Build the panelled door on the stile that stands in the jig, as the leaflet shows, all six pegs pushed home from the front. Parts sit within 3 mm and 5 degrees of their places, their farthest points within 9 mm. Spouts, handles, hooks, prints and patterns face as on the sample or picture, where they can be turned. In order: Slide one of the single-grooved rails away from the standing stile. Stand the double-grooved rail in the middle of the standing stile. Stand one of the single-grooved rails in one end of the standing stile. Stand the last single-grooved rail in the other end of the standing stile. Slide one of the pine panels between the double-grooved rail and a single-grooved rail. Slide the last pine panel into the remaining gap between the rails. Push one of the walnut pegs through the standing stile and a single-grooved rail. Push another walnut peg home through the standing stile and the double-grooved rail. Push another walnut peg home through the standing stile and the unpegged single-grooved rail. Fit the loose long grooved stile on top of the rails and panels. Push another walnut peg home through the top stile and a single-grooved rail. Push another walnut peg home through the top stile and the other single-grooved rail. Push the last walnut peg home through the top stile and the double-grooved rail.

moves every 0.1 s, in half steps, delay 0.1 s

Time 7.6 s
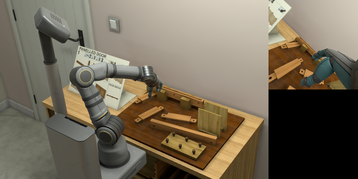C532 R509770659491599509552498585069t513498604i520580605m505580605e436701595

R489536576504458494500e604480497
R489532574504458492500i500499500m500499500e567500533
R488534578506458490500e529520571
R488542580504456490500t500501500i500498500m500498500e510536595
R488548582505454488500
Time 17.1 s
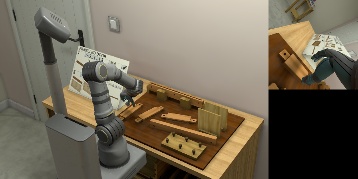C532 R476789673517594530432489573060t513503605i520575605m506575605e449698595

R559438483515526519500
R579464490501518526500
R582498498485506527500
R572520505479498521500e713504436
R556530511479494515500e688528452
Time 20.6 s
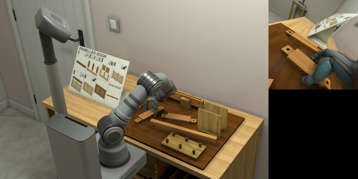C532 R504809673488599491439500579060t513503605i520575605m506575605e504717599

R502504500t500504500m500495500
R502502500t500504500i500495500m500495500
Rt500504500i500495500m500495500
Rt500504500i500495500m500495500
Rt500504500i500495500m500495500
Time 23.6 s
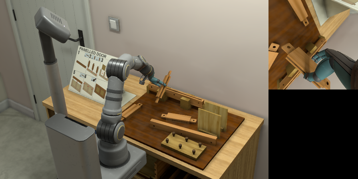C532 R522775688583556491474552581037t513513605i520562605m505562605e471701604

R529472513523462485500
R530474511525462489500
R528476511528462493500
R528478511530462495500
R526480511532464495500
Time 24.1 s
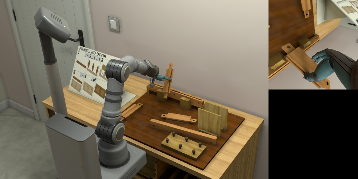C532 R528769692585546524455541580037t513513605i520562605m505562605e471699598

R528480511534466498500
R526480511534466498500
R526482509536468500500
R524486509536468502500
R524492511536468502500
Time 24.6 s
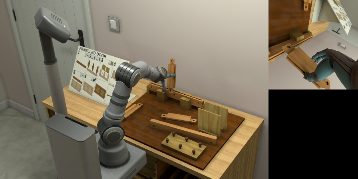C532 R533764695576534555436522574037t513513605i520562605m505562605e482700591

R525500513536470502500
R525510515536472504500e566540509
R523522515532478503500
R519530513526482503500
R512526509516490501500
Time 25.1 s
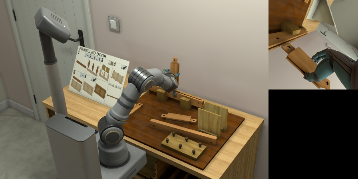C532 R538765699562519576422503563037t513513605i520562605m505562605e495707592

hold
hold
hold
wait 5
R500502500504498498500
R500504500508498494500
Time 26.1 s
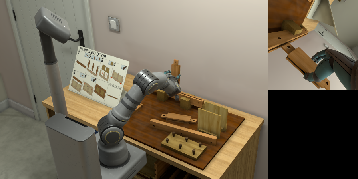C532 R538768700560515579420500560037t513513605i520562605m505562605e500711593

R500508502510498492500
R500508502508498492500t503527493i498486497
R500506502506498496500
R500506500
R500508500
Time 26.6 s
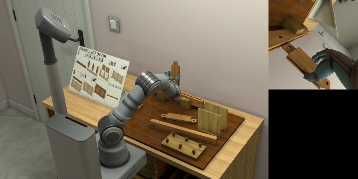C532 R538769700559508581419500559037t513513605i520562605m505562605e502714593

R500512500
R500514500
R500512498
R500510498
hold
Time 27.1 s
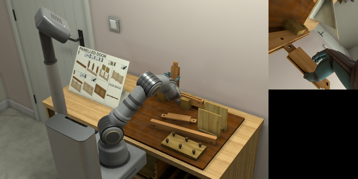C532 R538770700558507581419499559037t513513604i519562606m505562605e504715594

hold
hold
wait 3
R504504500496498498500
R504500498494498496500
Rt502526493
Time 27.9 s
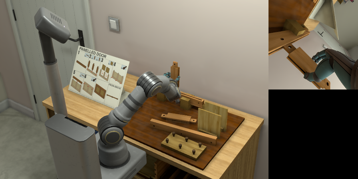C532 R538771700558507581419500558037t513513604i519562606m504562605e504715594

hold
hold
R502502500498500500500
hold
hold
Rt499526493
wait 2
R502502498496500498500
R502500498496498494500
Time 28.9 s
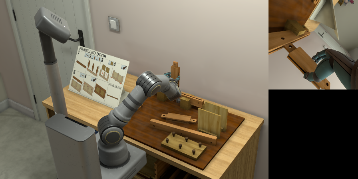C532 R538770700558508581418502558037t514513604i519563606m505562605e503714594

hold
hold
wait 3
Rt498526493m501487496
hold
hold
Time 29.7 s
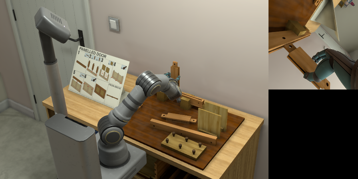C532 R538770700557507582418504557037t514513604i519563606m505562605e503714594

R502506500
R502510500
hold
R502510498
hold
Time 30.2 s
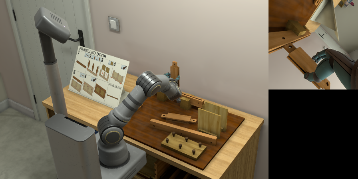C532 R538771700557507582418504557036t512514604i519563606m505562605e503714594

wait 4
R502504500t500529491i500483495m500485495
R502500500t500523495i500487497m500489497
Rt500508499i500496499m500496499
R502500500t500499500i499501500m500501500
Rt500499500i499501500m500501500
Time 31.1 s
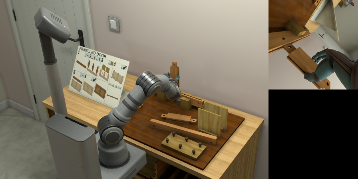C532 R538770700557507582418504557037t512513604i519563605m505562605e503714594

Rt499499500i500502500m500502500
R500500500498500500500t499498500i500502500m500502500
Rt500495500i500505500m500507500
Rt500495500i501506500m500509500
Rt501497500m500506500
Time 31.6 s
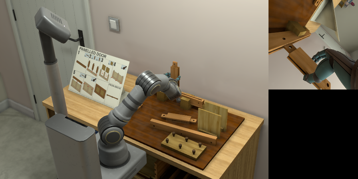C532 R538771700557508582418505557047t512508604i519568606m505568605e502714594

Rt501500500i501502500m500502500
hold
Rt500501500
R500494500
R500476500498502504500
R500452500496504506500
R500432500494504510500
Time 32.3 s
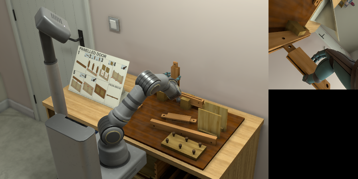C532 R538770700557509582418505557052t513507604i520571606m505572605e502713594

R498422500491504512500
R498422500491504512500
R498432500494504510500t500503500i500498500m500497500
R500456500t500505500i500496500m500495500
Rt500505500i500495500m500495500
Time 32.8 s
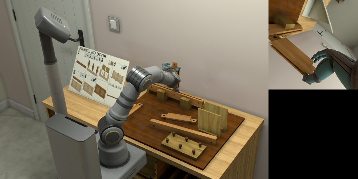C532 R537755700559517579420502559051t513508604i520571606m505571605e493706591

R502496500500500502500t500505500i500496500m500495500
Rt500504500i500495500m500495500
Rt500504500i500495500m500495500
Rt500504500i500495500m500495500
Rt500504500i500494500m500495500
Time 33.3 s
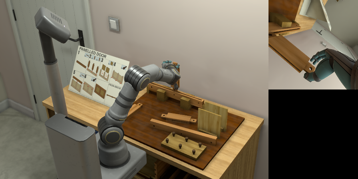C532 R537752700559519579420501560037t513514604i520564606m505563605e491705591

Rt500504500i500494500m500495500
Rt500504500i500494500m500495500
R500506500t500499500i500494500m500495500
R502514500i500494500m500495500
R502522500i500494500m500494500
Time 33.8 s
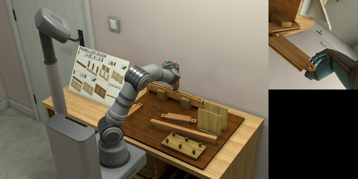C532 R537753700559519579420501560025t513518605i520555606m505555606e492705591

R504526500i500499500m500494500
R504532500498502502500m500494500
R506538500t500504499i501499499m500498499
R506544500t502516497i501493498m500494497
R508550500t503528493i501488496m500490494
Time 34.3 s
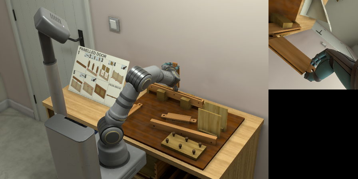C532 R537755700559517579420500560023t512514605i517550605m505549606e493706592

R510558500t505534489i501485494m499486492
R508536500t503532489
R506526496498500502500t502532488i498484493m499485491
R506522498m501485492
R508522498496502502500t503532488i498484494
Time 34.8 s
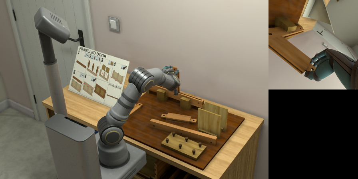C532 R537761700559518579420499560019t513518604i519549605m502549605e496708593

hold
hold
hold
hold
R510518498492500502500
R512518501490502504500
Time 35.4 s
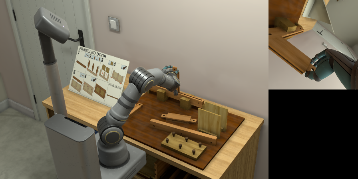C532 R537761701559518579420499560019t512518604i519549605m501549606e496708593

hold
hold
R510520498
hold
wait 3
R504510498t502517496i499492497m502491496
